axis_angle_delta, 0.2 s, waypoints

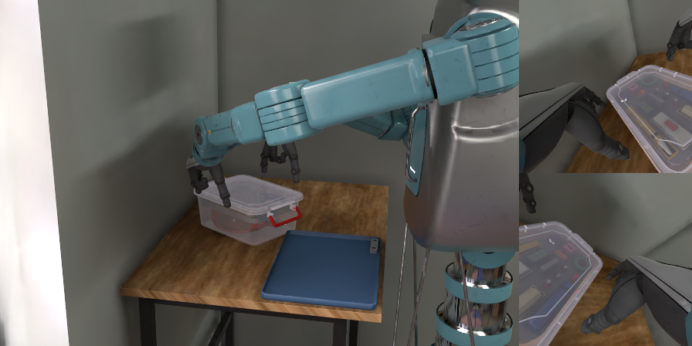R 447 -289 111, 3 2 -100, 85 -53 2, 63, tips 17 -7 124, 15 98 125, 6 44 74. L 567 -98 109, -16 -26 -95, -79 61 -4, 61, tips 16 6 124, 15 -98 125, 6 -44 75. Base. Camera 192 1244 598, 19 -94 -30, -98 -20 1

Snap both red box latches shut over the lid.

right position: 1.5 -0.3 1.4; rotation: 0.32 -0.41 0.85 8.2; gripper: 5.9; thumb: -0.1 0.3 0.0; index: 0.0 0.0 0.0; middle: 0.0 0.0 0.0
left position: -1.5 0.3 1.3; rotation: -0.40 -0.46 -0.79 9.0; gripper: 5.9; thumb: -0.1 -0.2 0.0; index: 0.0 0.0 0.0; middle: 0.0 0.1 -0.1
base: 0.0 0.0 0.0
